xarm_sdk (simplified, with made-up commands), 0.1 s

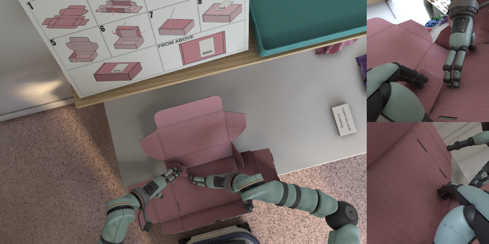R 551 -25 -3, 19 -3 -98, 22 98 1, 81, tips 13 -31 89, 18 110 90, 3 111 90. L 566 118 48, -13 -38 -92, -64 73 -21, 81, tips 12 11 103, 18 -89 104, 3 -88 106. Base. Camera 647 51 1184, 9 -2 -100, -25 -97 0
right.set_servo_cartesian([551.2, -25.1, -2.9, 179.3, 11.3, 167.1])
right.set_gripper_position(850)
right.move_thumb(12.7, -31.4, 88.7)
right.move_index(18.0, 110.3, 89.6)
right.move_middle(3.4, 111.2, 90.4)
left.set_servo_cartesian([565.8, 117.8, 48.1, -167.0, -19.7, -143.2])
left.set_gripper_position(850)
left.move_thumb(12.5, 10.5, 103.2)
left.move_index(18.1, -89.3, 104.2)
left.move_middle(3.5, -88.5, 105.7)
base.move(0.0, 0.0, 0.0)

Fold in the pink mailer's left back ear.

right.set_servo_cartesian([550.9, -25.8, -9.7, 179.9, 11.0, 167.2])
right.move_thumb(16.6, -30.4, 90.4)
right.move_index(18.0, 107.3, 91.6)
right.move_middle(6.4, 107.2, 93.4)
left.set_servo_cartesian([574.8, 104.2, 43.2, -172.4, -19.9, -141.4])
left.move_thumb(12.6, 10.5, 103.6)
left.move_index(18.2, -89.6, 104.3)
left.move_middle(3.6, -89.2, 105.3)
base.move(0.1, -0.1, 0.0)
